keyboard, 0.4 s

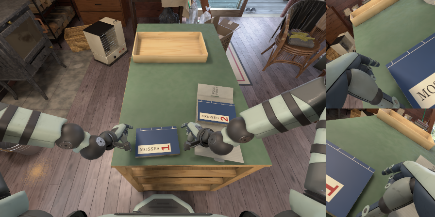R 88 577 270, -38 93 -2, -4 0 100, 60, tips 13 -10 103, 13 89 104, 5 37 63, -8 34 56. L -134 581 268, 37 93 3, 8 1 -100, 61, tips 13 10 103, 13 -89 104, 5 -37 63, -9 -33 55. Base. Head 0 54. Camera 1458, 0 81 58, 100 0 0

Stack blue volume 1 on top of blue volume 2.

R> a2 f3 s1 x1 L> a2 f3 s2 q1 x1
